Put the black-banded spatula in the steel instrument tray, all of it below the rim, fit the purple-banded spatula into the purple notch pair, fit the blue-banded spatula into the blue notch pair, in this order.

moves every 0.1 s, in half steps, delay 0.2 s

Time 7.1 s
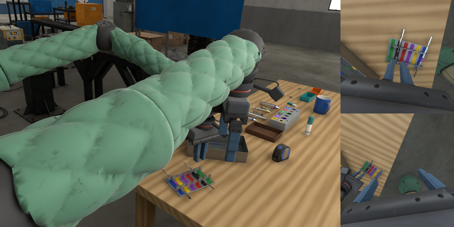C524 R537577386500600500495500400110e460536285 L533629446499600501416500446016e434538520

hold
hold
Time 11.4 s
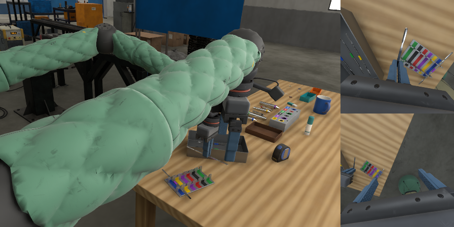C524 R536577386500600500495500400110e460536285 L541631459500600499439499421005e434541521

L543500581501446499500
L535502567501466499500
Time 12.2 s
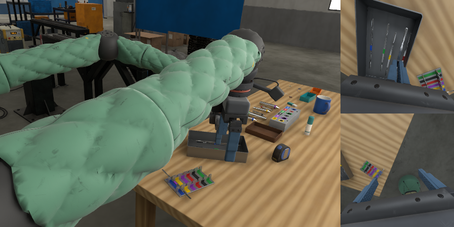C524 R536577386500600500495500400110e460536284 L556632485500600500489500401005e436547522

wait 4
L496508499
L497522500e524520479
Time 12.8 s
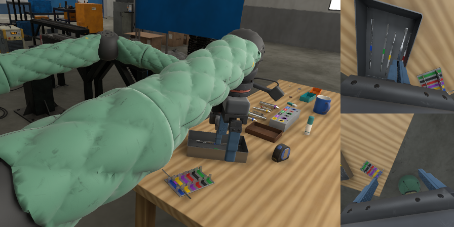C524 R536577386500600500495500400110e460536284 L556632485500600500489500401005e436547522

L499542499e526530478
L499550499e526532478
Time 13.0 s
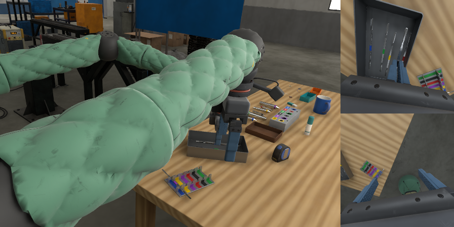C524 R536577386500600500495500400110e460536284 L555633485500600500489500401005e436547522

L496550499
L499536499
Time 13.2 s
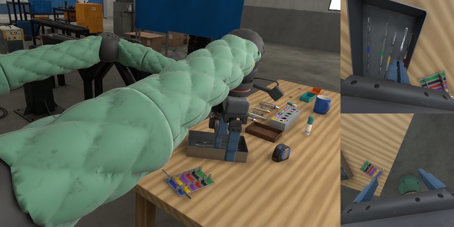C524 R536577386500600500495500400110e460536284 L556639485500600500489500401005e437549521

L497520497
L497508497
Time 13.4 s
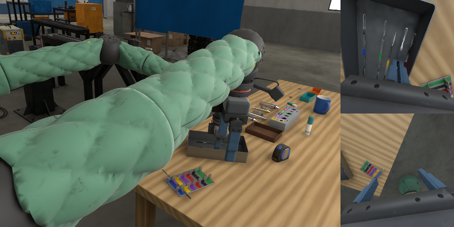C524 R537577386500600500495500400110e460536284 L556644485500600500489500401005e437551521

L496502499
hold
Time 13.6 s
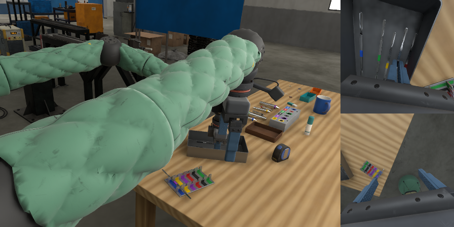C524 R536577386500600500495500400110e460536284 L556646485500600500489500401005e438552521

hold
hold
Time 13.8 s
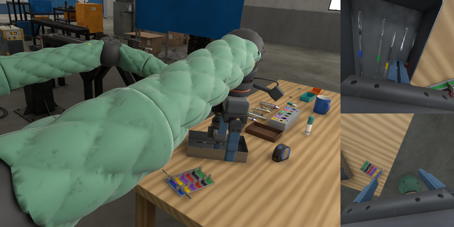C524 R536577386500600500495500400110e460536284 L555647485500600500489500401005e438553521

L499496499500500500511
hold
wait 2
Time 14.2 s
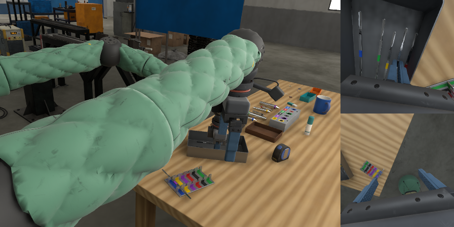C524 R536577386500600500495500400110e460536284 L556647485500600500489500401005e438553521

hold
hold
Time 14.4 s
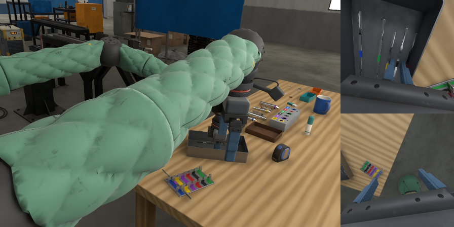C524 R536577386500600500495500400110e460536284 L556647485500600500489500401016e438553521

L497482497
L497468497
L497446500
L496432499e509482486
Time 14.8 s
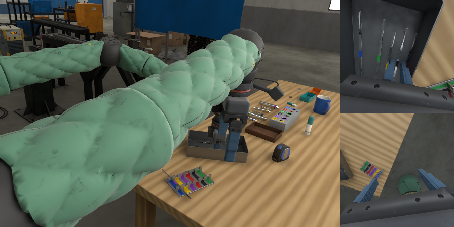C524 R536577386500600500495500400110e460536284 L556647485500600500489500401016e438553521

L494434494
L487450484500502500500
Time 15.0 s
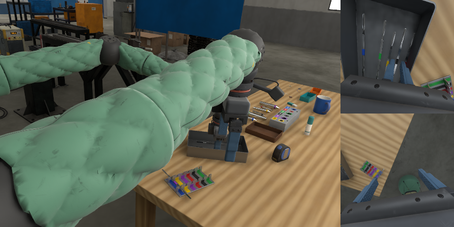C524 R536577386500600500495500400110e460536284 L556643485500600500489500401016e437551521

L469466463500510500500
L449478440500520500500
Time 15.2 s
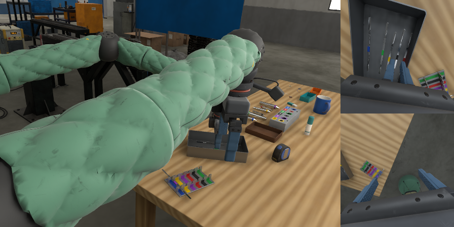C524 R536577386500600500495500400110e460536284 L555635485500600500489500401016e436547522

L435488420500536500500e496492501
L427494412501548501500
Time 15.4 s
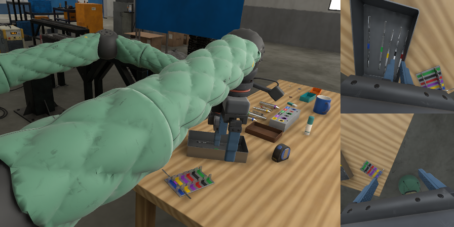C524 R536577385500600500495500400110e460536284 L553631482500600500486500401016e435546523

L424496409501552501500
L424496409500554500500e506506497
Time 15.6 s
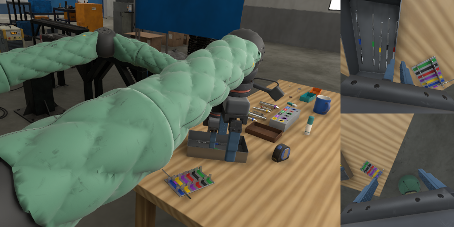C524 R536577386500600500495500400110e460536284 L547630474501600500475500403016e432544525

L424498409499556501500e507500493
L426500410499554501500e513500487
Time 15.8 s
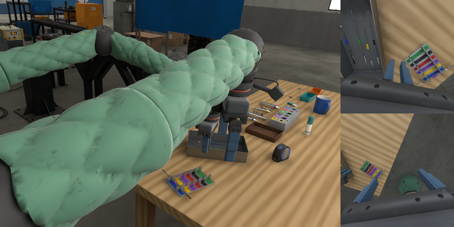C524 R536577386500600500495500400110e460536284 L541630467500600501461501408016e431543526

L427504409500550503500e517508486
L428506410500548500500e521508482
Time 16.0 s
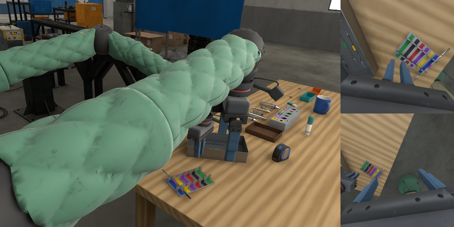C524 R536577386500600500495500400110e460536284 L533630458501600501444501417016e430542527

L437514422500534500500e521508482
L449518440499520501500e521506479
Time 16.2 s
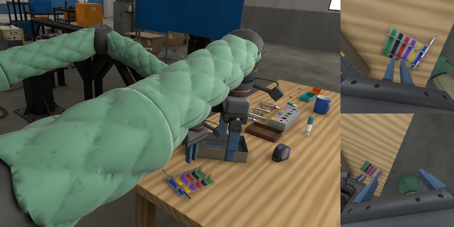C524 R536577386500600500495500400110e460536284 L526631449501600500430501429016e430542526

L468518462e521512482
L485516482
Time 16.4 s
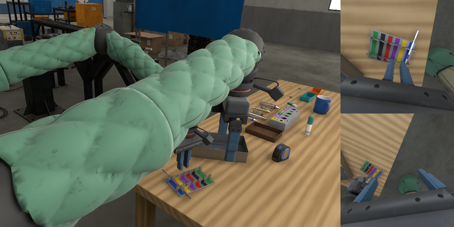C524 R536577386500600500495500400110e460536284 L517632438501600501418501443016e431542525

L493510493
hold
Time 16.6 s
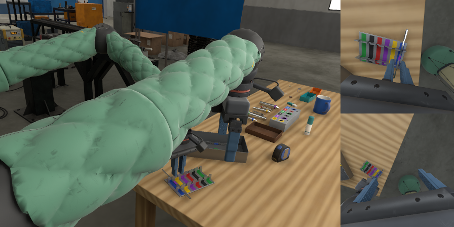C524 R536577386500600500495500400110e460536285 L514635434500600500416500446016e432542524

hold
hold
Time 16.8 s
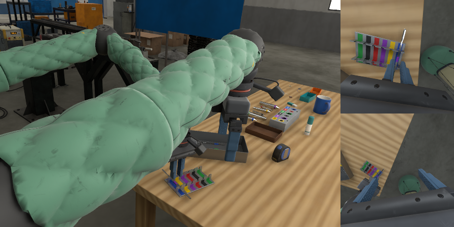C524 R536577386500600500495500400110e460536285 L513637433500600500416500446016e433542524

hold
hold
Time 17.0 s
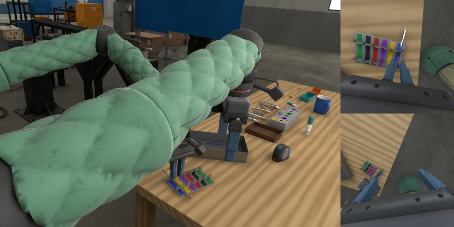C524 R536577386500600500495500400110e460536284 L513636433500600500416500446016e432543524

hold
hold
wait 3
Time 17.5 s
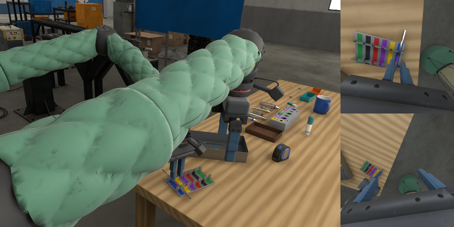C524 R536577386500600500495500400110e460536284 L513636433500600500416500446016e433543524

L497508500
L497518500
L497526500
L499526499
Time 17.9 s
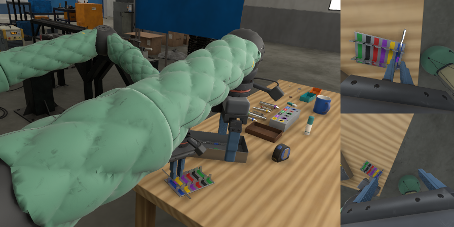C524 R536577386500600500495500400110e460536284 L513637433500600500416500446016e433543524

L496522499
L497514497
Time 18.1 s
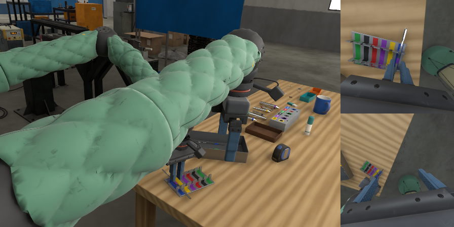C524 R536577386500600500495500400110e460536285 L513640433500600500416500446016e433544524

hold
hold
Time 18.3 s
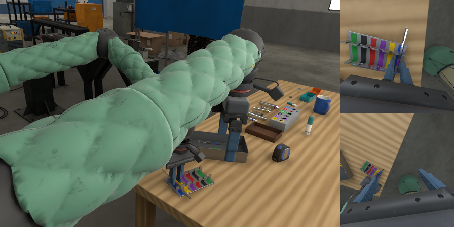C524 R536577386500600500495500400110e460536285 L513643433500600500416500446016e434546524

L497496500
hold
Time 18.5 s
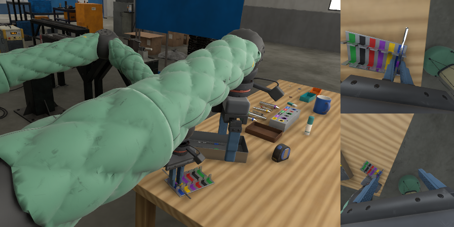C524 R536577386500600500495500400110e460536284 L513644433500600500416500446016e434546524

L499498499500500500484
hold
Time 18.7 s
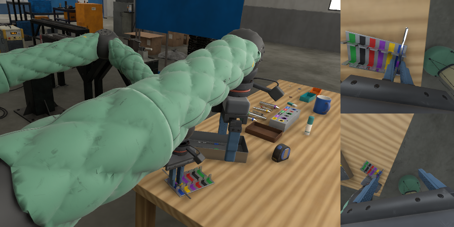C524 R536577386500600500495500400110e460536284 L513644433500600500416500446016e434546524

hold
hold
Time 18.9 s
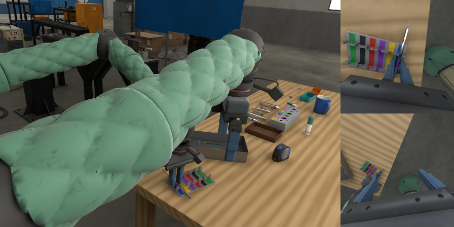C524 R536577386500600500495500400110e460536284 L513644433500600500416500446016e434546524

hold
hold
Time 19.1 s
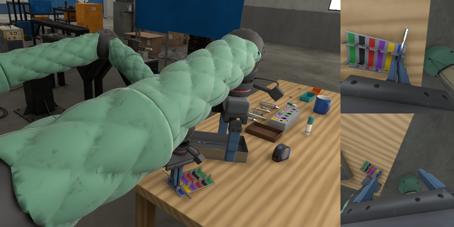C524 R536577386500600500495500400110e460536284 L513644433500600500416500446005e434546524

L496482499e510494487
L499470499e507490490
L507466504
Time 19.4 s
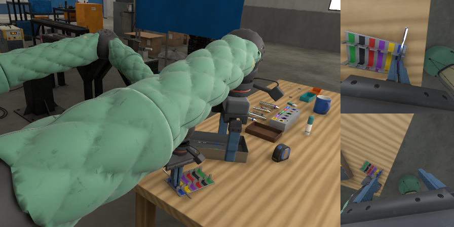C524 R536577386500600500495500400110e460536284 L513644433500600500416500446005e434546524

L518476513
L535486524
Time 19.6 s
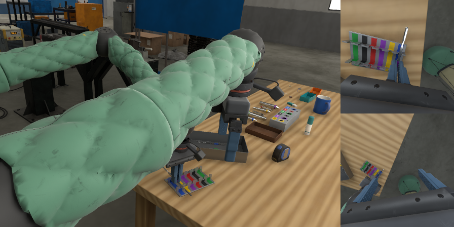C524 R536577386500600500495500400110e460536284 L513641433500600500416500446005e433544524

L546494530
L538504524501500499500
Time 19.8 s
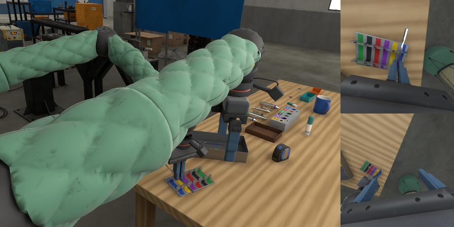C524 R536577385500600500495500400110e460536284 L515639435500600500416500446005e433544524

L521508513
L508504503
